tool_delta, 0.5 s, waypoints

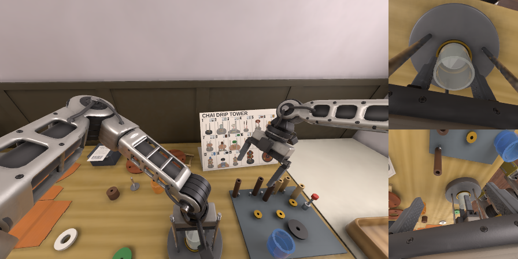R 200 346 292, -37 91 -21, 50 0 -87, 110. L 2 479 163, 1 100 0, -100 1 -4, 55. Base. Camera 551, 0 54 84, 100 0 0

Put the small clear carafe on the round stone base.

R500500499 L500500500500500499515 B499500500
